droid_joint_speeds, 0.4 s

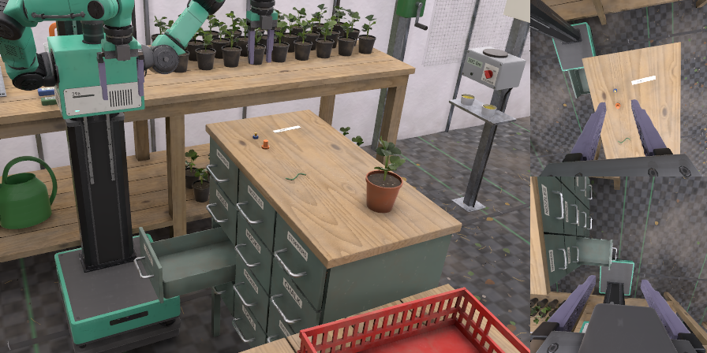R joints 144 12 -120 70 -37 98 -133, 390 5 1137, 0 0 -100, 0 -100 0, 80. L joints 17 136 3 93 137 -108 1, 316 428 1168, -1 1 -100, 7 100 1, 44. Torso joints 690. Camera 1737 -278 1669, -77 40 -49, 44 90 6

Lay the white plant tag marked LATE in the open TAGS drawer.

[0.00, 0.01, 0.00, 0.02, 0.00, -0.01, 0.00, 0.00, 0.06, -0.29, -0.14, 0.35, -0.49, 0.06, -0.89, 0.45, 0.003]
